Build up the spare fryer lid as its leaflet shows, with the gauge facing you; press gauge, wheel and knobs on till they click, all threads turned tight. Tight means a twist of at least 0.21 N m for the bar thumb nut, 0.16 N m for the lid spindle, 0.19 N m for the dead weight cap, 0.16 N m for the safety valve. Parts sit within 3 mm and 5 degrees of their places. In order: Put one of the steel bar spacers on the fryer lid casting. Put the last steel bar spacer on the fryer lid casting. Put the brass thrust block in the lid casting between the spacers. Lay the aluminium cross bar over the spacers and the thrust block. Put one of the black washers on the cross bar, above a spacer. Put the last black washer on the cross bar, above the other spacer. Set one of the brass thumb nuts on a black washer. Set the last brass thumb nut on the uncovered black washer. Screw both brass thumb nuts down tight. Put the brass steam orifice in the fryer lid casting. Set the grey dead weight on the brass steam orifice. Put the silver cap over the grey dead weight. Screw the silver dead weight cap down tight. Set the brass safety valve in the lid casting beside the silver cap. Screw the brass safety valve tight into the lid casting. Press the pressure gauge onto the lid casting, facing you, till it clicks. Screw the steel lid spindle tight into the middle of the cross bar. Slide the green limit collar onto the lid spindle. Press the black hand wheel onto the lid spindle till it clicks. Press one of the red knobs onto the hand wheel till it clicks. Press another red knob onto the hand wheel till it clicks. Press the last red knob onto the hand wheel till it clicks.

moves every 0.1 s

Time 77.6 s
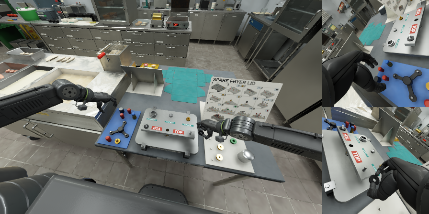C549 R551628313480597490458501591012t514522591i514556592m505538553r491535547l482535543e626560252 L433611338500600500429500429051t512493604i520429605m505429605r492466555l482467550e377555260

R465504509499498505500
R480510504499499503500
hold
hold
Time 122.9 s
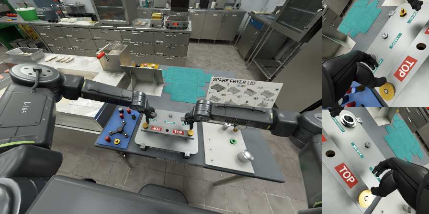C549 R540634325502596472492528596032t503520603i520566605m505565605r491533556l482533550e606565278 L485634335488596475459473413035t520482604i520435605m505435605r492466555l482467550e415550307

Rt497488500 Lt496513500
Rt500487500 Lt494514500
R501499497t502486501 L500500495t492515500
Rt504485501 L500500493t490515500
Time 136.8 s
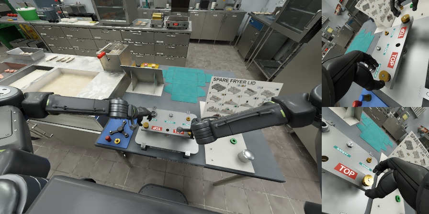C549 R542626313501600500532500595048t512509604i520569605m505570605r492534555l482533550e600545284 L481624325499600500431500428039t513486604i520435605m505435605r492466556l482467550e395556292

L500502499500477499500
L501502499501477499500
L501502499501477500500
L501503499500478500500
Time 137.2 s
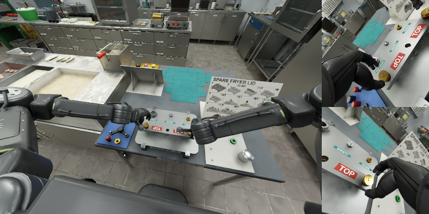C549 R542627313501600500532500595048t512509604i520569605m505570605r492534555l482533550e600545284 L481625326500600500454500411039t513486604i520435605m505435605r492466556l482467550e398559295

L501504499500478500500
L500503499500478500500
L500503499500478501500e518503515
L500503499500478501500e520497517
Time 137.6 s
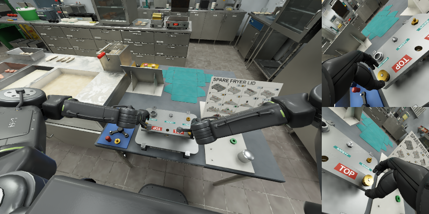C549 R542626313501600500532500595048t512509604i520569605m505570605r492534555l482533550e600545284 L481626325500600500479500402039t513486604i520435605m505435605r492466556l482467550e402562299

L501503499500478500500e526487520
L502502498500478500500e533470525
L501502498500478500500e542457526
L500502499500477501500e545455524
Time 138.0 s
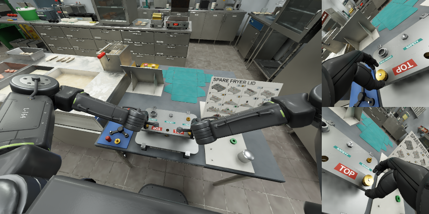C549 R542627313501600500532500595048t512509604i520569605m505570605r492534555l482533550e600545284 L481628325501600500502500400039t513486604i520435605m505435605r492466556l482467550e413554306

L499501500500477501500e546459519
L499505500500480501500e540473514
L499511500500484501500e532487511
L499513500500490501500e521500507
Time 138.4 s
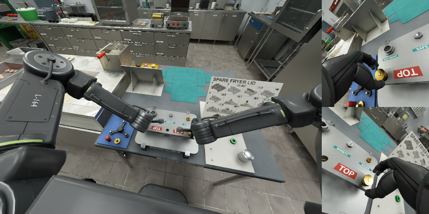C549 R542626313501600500532500595048t512509604i520569605m505570605r492534555l482533550e600545284 L481630326500600500530500405039t513486604i520435605m505435605r492466556l482467550e426543312

Le511501504
L499503499500498500500
hold
hold
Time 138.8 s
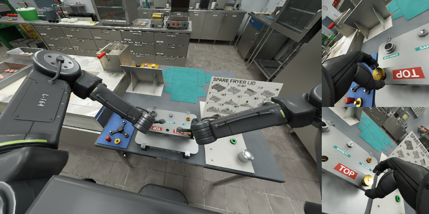C549 R542627313501600500532500595048t512509604i520569605m505570605r492534555l482533550e600545284 L480632326500600500535500406039t513486604i520435605m505435605r492466556l482467550e429544313

R500499498500499500500i500499500
R500494499500496500500m500498500
R500489500500492500500t501510499i500495500m500495499l500500499
R499489500500486500500t500502500i500498500m500498500l499500500
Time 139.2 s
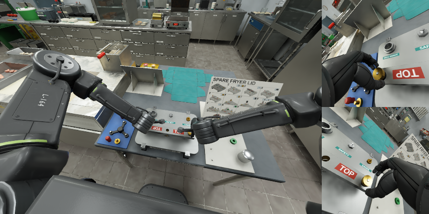C549 R542624313501600500527500596041t513513604i520566605m505567605r492534555l482533550e601544283 L480632326500600500535500406039t513486604i520435605m505435605r492466556l482467550e429544313

R500494500500481501500t500505500i500497500m500497500l500500499
R500498499500478501500t501517497i499490499m500490499r499500498l500500499
R500500499501478500500t500504500i500498500m500498500r499500500l501500500
R500500499501478500500t500496500i500502500r500500501e518506484
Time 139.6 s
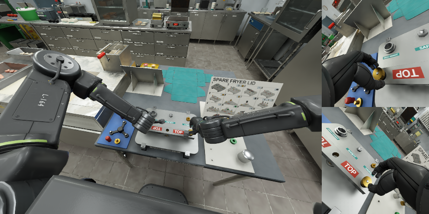C549 R542624313501600500501500600027t513522603i519561605m505562605r491533555l482533549e606542279 L480632326500600500535500406039t513486604i520435605m505435605r492466556l482467550e429544313

R500500499500478500500l500500501e518511483
R500500499500478501500e520512481
R500500499500478500500e519511482
R500501499500478500500e517511483
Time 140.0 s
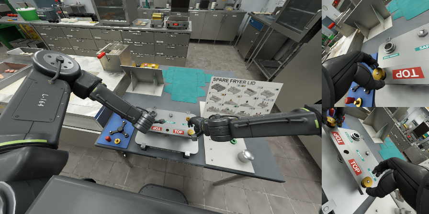C549 R542624313501600500474500597038t513514604i520565605m505565605r492534556l482533550e612545273 L480632326500600500535500406039t513486604i520435605m505435605r492466556l482467550e429544313

R500501500500478500500 L500500499
R500501500500478501500e512506486
R500501500500478501500
R500501499500478501500e507500491
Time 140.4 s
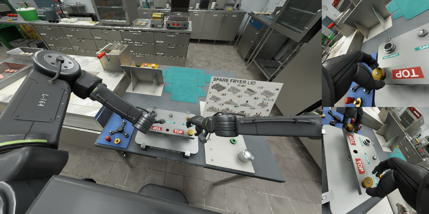C549 R542624314500600500452500588039t513514604i520565605m505565605r492534556l482533550e616547268 L480632326500600500535500406039t513486604i520435605m505435605r492466556l482467550e429544313

R500501499500478500500e504496495
R500501499500478500500e502496497
R499502500500478500500e500496500
R499502500500478500500e497493503
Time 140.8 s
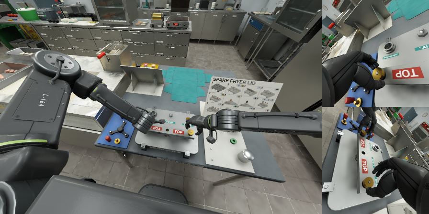C549 R542625314500600500428500570039t513514604i520565605m505565605r492534556l482533550e617546266 L480632326500600500535500406039t513486604i520435605m505435605r492466556l482467550e429544313

R499502500500478500500e494491506
R500502500501478500500e493490507
R500501500501478500500e495494506
R499501500501478500500e498504504
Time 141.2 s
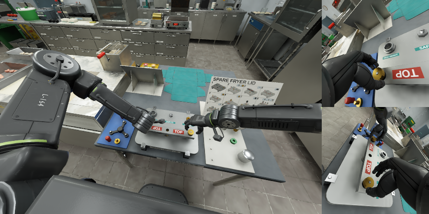C549 R542626314500600500412500548039t513514604i520565605m505565605r492534556l482533550e616543268 L480632326500600500535500406039t513486604i520435605m505435605r492466556l482467550e429544313

R499502499500478500500
R499502499500478500500
R500502499500478500500
R499501499500478500500
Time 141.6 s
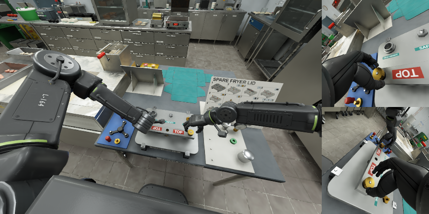C549 R542627314500600500404500527039t513514604i520565605m505565605r492534556l482533550e616548269 L480632326500600500535500406039t513486604i520435605m505435605r492466556l482467550e429544313

R499501499500477500500
R499501499500477501500
R499501499500477501500
R499502499500478500500
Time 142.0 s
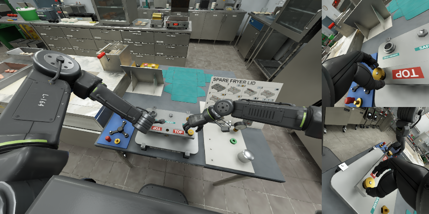C549 R542627314499600500400499496039t513514604i520565605m505565605r492534556l482533550e615554270 L480632326500600500535500406039t513486604i520435605m505435605r492466556l482467550e429544313

R500502499500478500500
R500502500500478500500
R499501500500478500500e489505512
R499501500501478500500
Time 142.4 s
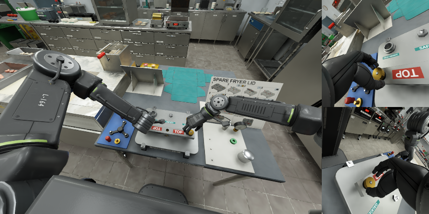C549 R542628314499600500405499470039t513514604i520565605m505565605r492534556l482533550e612558274 L480632326500600500535500406039t513486604i520435605m505435605r492466556l482467550e429544313

R499502499501479500500
R500508499500482500500
R500513500500487499500
R500512500500493499500
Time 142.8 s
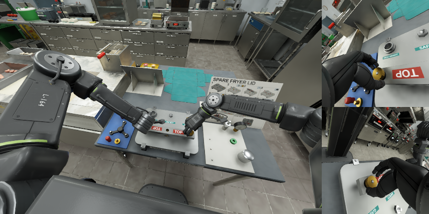C549 R542631315499600500413499451039t513514604i520565605m505565605r492534556l482533550e608560277 L480632326500600500535500406039t513486604i520435605m505435605r492466556l482467550e429544313

hold
hold
hold
R500499499500502500500t500503500i500498500m500498500 L501499498500503500500t500497500i500503500m500503500
R501498500500505500500t500508500i500492500m500492500 L502500498500505500500t500491500i500509500m500508500
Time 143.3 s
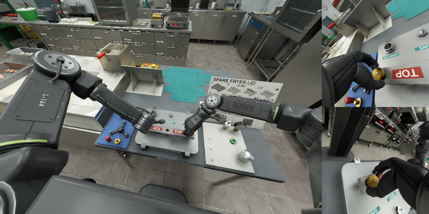C549 R542632315500600500413500450038t513514604i520565605m505564605r492534556l482533550e607561278 L481632326500600500534500406038t513486604i520436605m505435605r492466556l482467550e429544313

R501498500500507500500t500512500i500489500m500489500 L502500498500507500500t500488500i500512500m500512500
R500499500500507500500t500503500i500496500m500497500 L501500499500507500500t500495499i500502499m500502499r500500499
R500499499500507500500t501509498i500497499m500497498r500500499l500500499 L500499499500507500500t501485496i499506498m500506497r500500498l501500499
R500500499500507500500t502522492i499491497m500490495r500500497l501500498e502496499 L500499499500508500500t502473489i498513495m500513494r500500497l501500498
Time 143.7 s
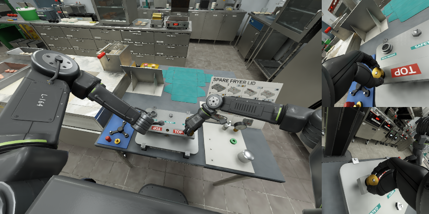C549 R542632315500600500409500458026t513520604i520559605m505559605r492534556l482533550e609561277 L481633325500600500526500403025t513479604i520442605m505440605r492466555l482467550e428544313

R500499499500507500500t504534485i498484495m500484493 L499499499500512500500t503467485i498517494m500517493
R500499499500508500500t504532486l501500498 L499499499500516500500r500500498l500500498e490495495
R499499499500511500500t505533485i498482494m499483493r500500498l500500498 L499499499500519500500t501467485i497517494m499517493r500500498l500500498
R499499499501515500500m499482493r500500498 L500499499500520500500r500500498e485497494
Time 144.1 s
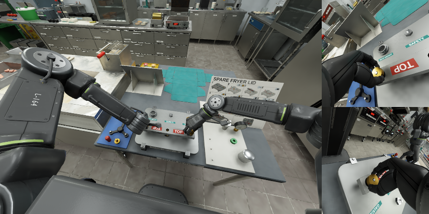C549 R542632315500600500406500467023t511523604i520557605m505558604r492533553l483533547e610559276 L481632325500600500510500400022t517477604i520443605m505443604r492466552l482467547e424541311

R499499499501518500500r500500498l500500498 L500499499500520500500t498468485i498518494r500500498l501499498e478504492
R499499499500518500500t508533485m500484494r500500498 L500499499501519500500t497468485r500500498e475509491
R500499499500515501500 L500499499501516500500
R500499499500511501500r500500498l500501498 L501499499500512500500t493468485m502514494r500500498l500500498e485505494
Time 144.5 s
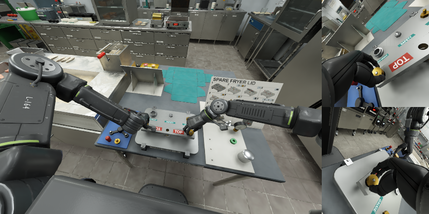C549 R542632315500600500401500485021t508523604i522556605m505557605r492533550l482533546e613558273 L481632325499600500490500401020t520476604i520442605m502444604r492466550l483466545e417544308

R500499499500508500500t512534484m500484493 L500498499500509500500
R499499499500507500500 L500499500500507499500t492469485m503516493r500499498e489504495
R500499499500500500500t514533484r499501499l500501499 L500500499500500500500e501499501
Lt490469485i496515495l500499499e503499502
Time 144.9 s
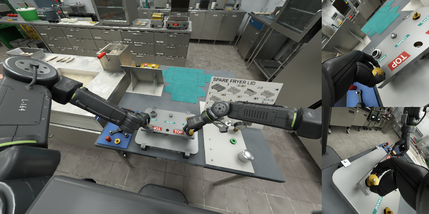C549 R542632315499600500400499494021t507523603i522556605m505557605r492533549l482534544e613557272 L481633325500600500480500402019t521476604i522445605m503443605r492466548l482466544e414545307

hold
Rt515534484i496484494r500501499l500501499 Lt489469485r499499499
hold
Lt488469484
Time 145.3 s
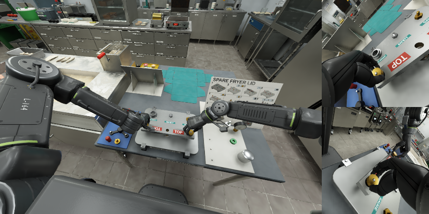C549 R542633315499600500400499491021t508523603i522556605m505558605r492535548l482535543e613558272 L481633325499600500483500402020t518475604i520445605m505441605r491465547l482465543e416545308

R499499499500506500500 L497499500500504500500
R499500499500513499500t516533484i496482494r500501499 L495499500500508499500e484505492
R499500499500515499500 L494499501500509499500e480507490
Lt491469485i499511496r500499500
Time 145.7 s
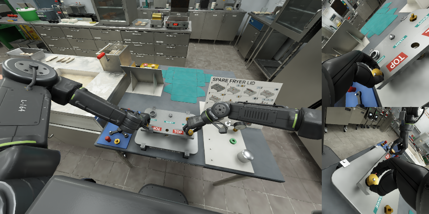C549 R542632315499600500400499501021t508524603i522557605m505558605r492536547l482535543e613556272 L481633325500600500476500403019t516475604i519447604m506442605r491464547l482465543e412546306

R499500499500505499500t517533483i496481493m499482492 L494499501500503500500
hold
Rt518533483i495481493
Rt516532485i495481493m499483493
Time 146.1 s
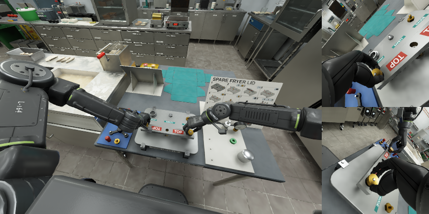C549 R542632315500600500400500504021t508524603i522557605m505558605r492536547l482536542e613556271 L481632325500600499474500404018t517475604i520447604m506442605r491464547l482465543e411547305

R499499499t510516495i497491497m500491497 L495499501501504500500
Rt499500500i501499500m501500500 L495499501501509500500e488504493
R499498499t500499500i502500500m501501500 L494499501501511500500e486505491
Rt501498500i501501500m500501500 Le489503493
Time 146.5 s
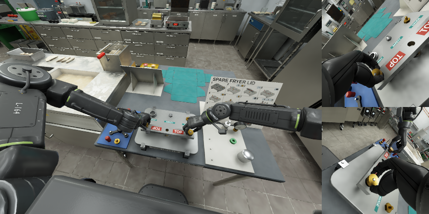C549 R542632315500600500400500504025t506522604i522558605m505560605r492536547l482536542e613556271 L481632325501600500467500406018t518475604i520447604m506442605r491464547l482465543e408548304

R499494499t501498500i500502500m500501500
R498486499t501497500i500503500m500502500
R498479499t503492501i499507500m500507500r500498502l500499501
R498476500t504493501i498506500r500498505l500498504
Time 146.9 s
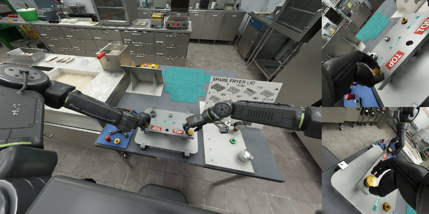C549 R542629315500600500400500505030t507520604i522561605m505562605r492536547l482535542e614554271 L481633325501600500464500407018t518474604i520447604m506442605r491464547l482465543e407548304

R498480500i498502500m500503500r500499504l500499503
Rt503499500m500498500r500500503l501499505
Rr500501504l500500503
Li499510497m499518492
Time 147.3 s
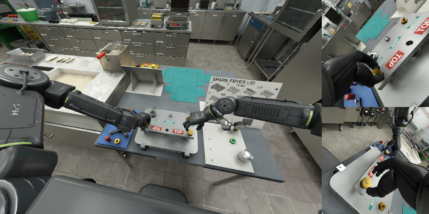C549 R542624315500600500400500505038t512514604i520565605m505565605r492534552l482534548e615552270 L481633325501600500464500407018t518474604i520447604m506442605r491464547l482465543e407548304

Rl500500501
Rr500500501
hold
R497499499r500499501l500500501
R496499500 Li498508497
R495499500
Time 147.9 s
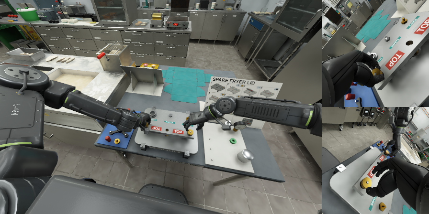C549 R542624315500600500400500505038t512514604i520565605m505565605r492534555l482534549e615552270 L481633325501600500464500407017t518474604i521447604m506442605r491464547l482465543e407548304

Rl501499501
hold
hold
R504491497500502500500t500498500i499502500m500502500e505493494 L495499502500505501500e493504495
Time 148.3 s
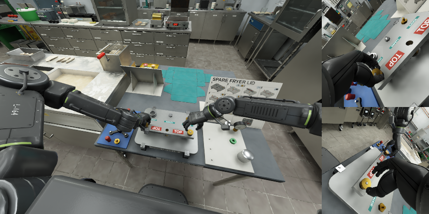C549 R541624315500600500400500505038t512514604i520565605m505565605r492534555l482533550e614552270 L481633325501600500464500407017t518474604i521447604m506442605r491464547l482465543e407548304

R512485494500505500500t500492500i499507500m500507500 L495499502500509501500e487506492
R523488490500511500500t500489500i500511500m500511500
R532497487500517500500 L494499501500505500500
R540505485500521500500
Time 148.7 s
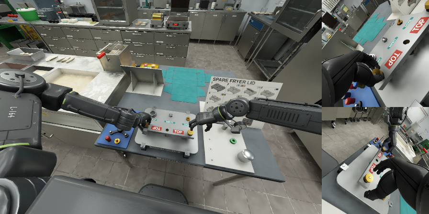C549 R551620312500600500402500520058t512504604i520575605m505575606r492534555l482533550e620549262 L481632325500600500457500410017t520473603i521446604m506442605r491464547l482465543e405550302

R543508483500522500500 L495499502
R544509482500522499500t500499500
R544509482500522499500
R545509483499522499500
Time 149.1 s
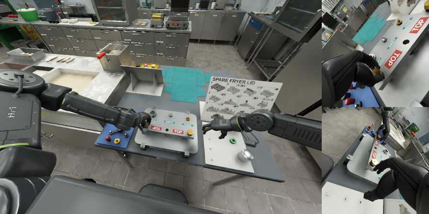C549 R565623307500600501409500542060t512503604i520576605m505576605r492534555l482533550e628551245 L481632325500600500456500410017t520473603i521446604m505442605r491464547l482465543e404550302

R545509483499522500500
R545509483500522500500
R545509482500522499500
R546509482500522499500
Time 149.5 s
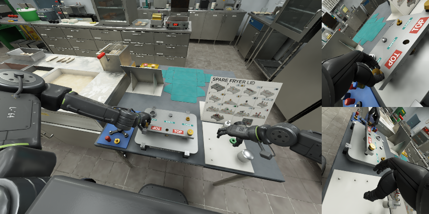C549 R583627301500600501426499567061t512503604i520576605m505576605r492534555l482533550e631555227 L481632325500600500456500410017t520473603i521446604m505442605r491464547l482465543e404550302

R546509482499522499500
R546509483500522499500
R545508483500523499500
R545508483500522499500
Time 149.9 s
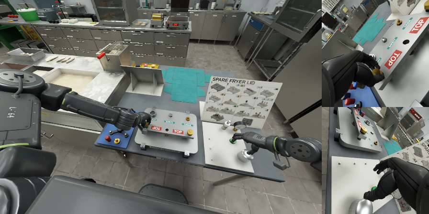C549 R600631295500600501447499585061t512503604i520576605m505576605r492534555l482533550e630558212 L481632326500600500456500410017t520473603i521446604m505442605r491464547l482465543e404550302

R544509483500522499500
R536512486500517499500
R524515490500512499500
R512511495500507500500
